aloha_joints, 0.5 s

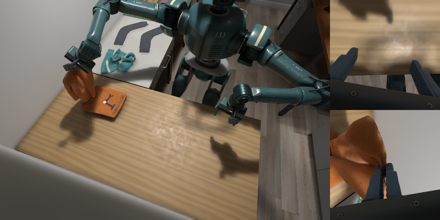R joints 120 51 -123 85 -115 96 -165, 544 -484 1086, 17 -70 -69, 15 -67 72, 6. L joints 91 68 -91 131 -90 90 60, 337 253 951, -1 1 -100, -5 -100 -1, 90. Torso joints 387. Base. Camera 813 182 1673, -43 -25 -87, -51 86 1
[1.582, 1.188, -1.597, 2.287, -1.576, 1.569, 1.049, 0.82, 2.100, 0.890, -2.149, 1.486, -2.016, 1.668, -2.878, 0.05, 0.387, 0.000, 0.000, 0.000]

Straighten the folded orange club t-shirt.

[1.583, 1.188, -1.597, 2.288, -1.576, 1.569, 1.049, 0.82, 2.094, 0.924, -2.186, 1.448, -2.113, 1.598, -2.927, 0.07, 0.387, 0.000, 0.000, 0.000]
